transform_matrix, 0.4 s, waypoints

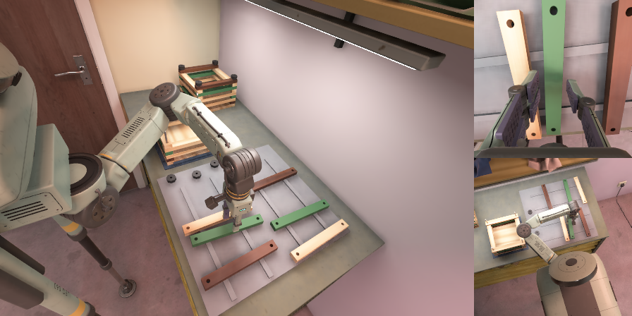R 570 -167 76, 0 0 -100, -13 -99 0, 38. Base. Camera 357 -448 674, 41 59 -69, 87 -49 10
matrix: 0.991 -0.131 0.001 0.570 -0.131 -0.991 0.002 -0.167 0.001 -0.002 -1.000 0.076; gripper: 0.038
base: 0.000 0.000 0.000

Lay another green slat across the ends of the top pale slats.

matrix: 0.992 -0.123 0.000 0.569 -0.123 -0.992 0.003 -0.168 0.000 -0.003 -1.000 0.031
